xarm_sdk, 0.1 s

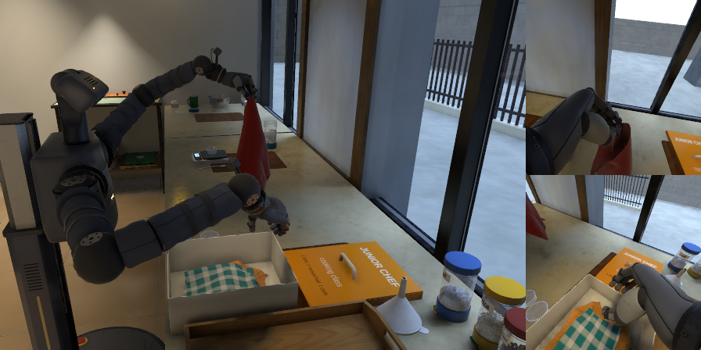R 519 -344 207, -9 49 -87, 98 19 0, 40, tips 15 19 124, 21 74 126, 4 75 126, -13 75 122, -28 77 109. L 640 199 448, 39 -60 -70, -91 -39 -18, 0, tips 15 -33 123, 22 -46 124, 4 -45 124, -13 -47 122, -28 -48 110. Base. Camera 246 -1251 707, 27 90 -35, 96 -28 1
right.set_servo_cartesian([518.7, -343.8, 207.3, 179.8, -29.7, 101.3])
right.set_gripper_position(357)
right.move_thumb(14.6, 19.2, 124.3)
right.move_index(21.1, 74.5, 125.6)
right.move_middle(4.3, 74.6, 125.8)
right.move_ring(-12.8, 75.1, 121.9)
right.move_little(-27.7, 77.4, 109.3)
left.set_servo_cartesian([639.8, 199.1, 448.2, -165.8, -44.2, -77.0])
left.set_gripper_position(0)
left.move_thumb(14.7, -33.1, 123.3)
left.move_index(21.5, -45.8, 124.0)
left.move_middle(3.8, -44.7, 124.5)
left.move_ring(-12.8, -46.6, 121.7)
left.move_little(-27.8, -48.4, 109.6)
base.move(0.0, 0.0, 0.0)

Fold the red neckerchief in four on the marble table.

right.set_servo_cartesian([504.6, -364.8, 207.2, 180.3, -29.5, 98.5])
right.set_gripper_position(358)
right.move_thumb(14.7, 19.0, 124.3)
right.move_middle(4.3, 74.7, 125.7)
right.move_ring(-12.8, 75.3, 121.9)
right.move_little(-27.6, 77.5, 109.3)
left.set_servo_cartesian([647.3, 173.2, 447.1, -165.8, -44.2, -79.0])
left.move_thumb(16.0, -43.3, 120.3)
left.move_index(20.2, -39.1, 121.0)
left.move_middle(4.2, -42.6, 123.4)
left.move_little(-27.7, -48.4, 109.6)
base.move(0.0, 0.0, 2.0)
